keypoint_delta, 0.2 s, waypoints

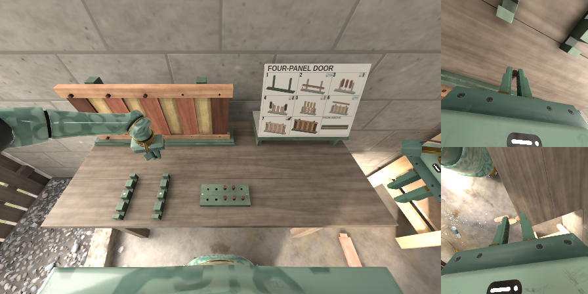R 437 357 144, 0 100 0, 19 0 98, 24. L -283 548 383, -3 100 8, -98 -2 -19, 11. Base. Head 0 51. Camera 605, 0 78 62, 100 0 0

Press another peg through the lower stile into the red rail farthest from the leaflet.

R500500500 L471505496497493537475495531 E499499
